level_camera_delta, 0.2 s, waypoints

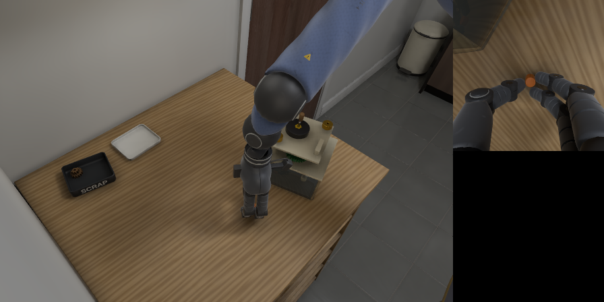R 81 730 478, -1 100 0, 13 0 -99, 10, tips 0 -17 177, 15 20 178, -15 13 179. Base. Camera 754, 2 74 67, 100 -3 0

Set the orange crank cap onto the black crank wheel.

R500500500500500500499t500501499i500500500m500497499 B500500500
